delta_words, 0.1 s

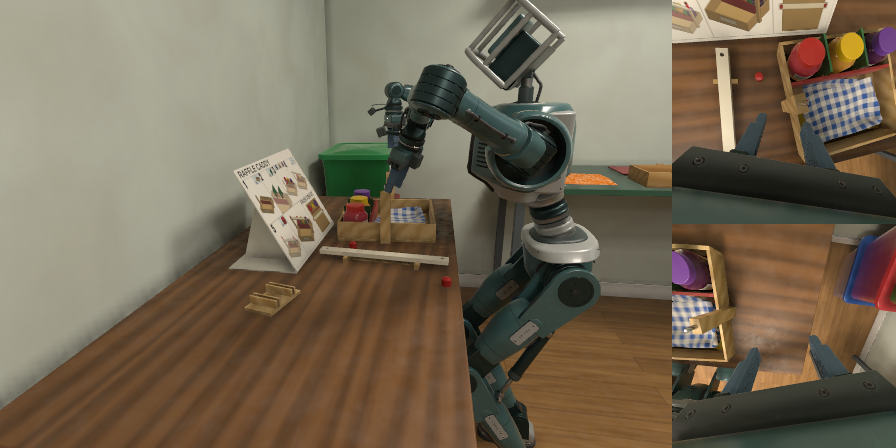R 215 217 1706, -2 100 -1, -12 0 99, 68. L 155 263 1195, -29 92 27, 56 -7 82, 48. Base. Camera 1248, -1 30 96, 100 3 0

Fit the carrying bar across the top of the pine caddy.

R right 0 L right 21 down 22 near 50 tipnear 5 ccw 4 tipright 10 B500500500
